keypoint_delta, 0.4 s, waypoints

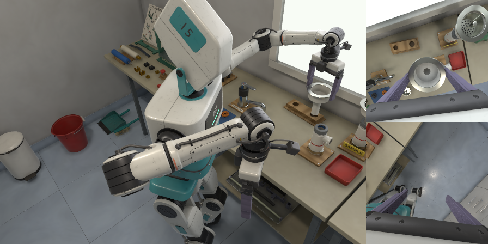R 110 702 464, 0 100 0, -36 0 -93, 128. L 521 827 1048, 0 100 0, 50 0 -86, 113. Base. Camera 1133, -8 67 74, 99 11 0

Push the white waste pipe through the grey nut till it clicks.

R500500500499501500499501500 L499486406493500510506501488 B500500500
